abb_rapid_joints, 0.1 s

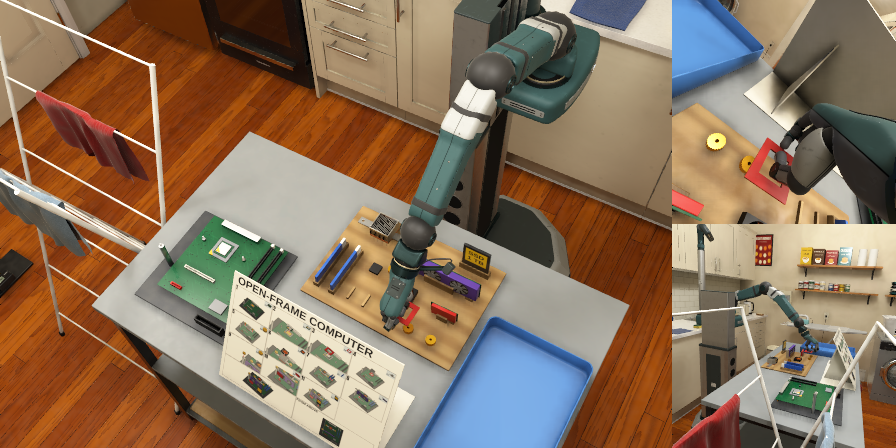R joints 92 61 74 8 0, 45 -707 74, 0 0 -100, -5 -100 0, 1, tips 18 34 107, 19 55 109, 6 44 63. Torso joints 750. Base. Camera 446 -1332 1547, -37 43 -82, 83 55 -9
MoveAbsJ [92.5,61.0,73.8,7.9,0.3], vmax, fine, tool0;
g_MoveTo 1.2;
Set_thumb [18.0,33.7,106.9];
Set_index [18.7,55.5,108.6];
Set_middle [6.4,44.4,63.1];
Set_torso [749.7];
Set_base [0.0,0.0,0.0];

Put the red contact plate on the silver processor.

MoveAbsJ [92.4,61.1,73.5,8.5,0.4], vmax, fine, tool0;
g_MoveTo 0.2;
Set_thumb [17.9,39.9,103.5];
Set_index [19.9,48.9,105.1];
Set_middle [6.4,44.5,63.0];
